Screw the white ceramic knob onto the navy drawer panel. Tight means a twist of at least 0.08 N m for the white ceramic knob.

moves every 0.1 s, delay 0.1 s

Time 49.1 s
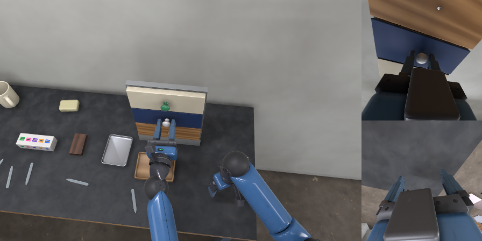C560 R542743324500600500592500539094e591708266 L491705372512500599403522512037e500706235

L500500500494500450490
L500500500496500468500
L500499500499500491500
L500499499502500519500
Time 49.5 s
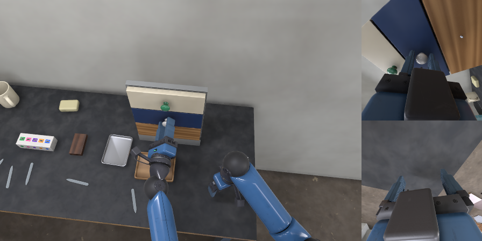C560 R542743324500600500592500539094e591708266 L491705372512500599439579507037e500706235

L501499499505500543496
L501499499507500552500
L501499499507500553500
L500499499506500554500
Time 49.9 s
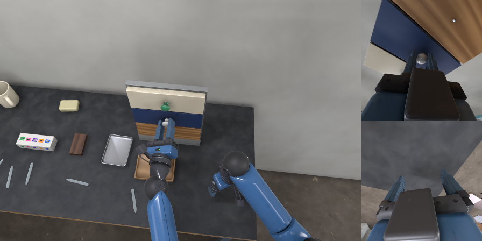C560 R542743325500600500592500539094e591708266 L491705372512500599408538511029e500706235

L500499499506500554500
L500499499507500553500
L500499499507500553500
L500499499507500554500
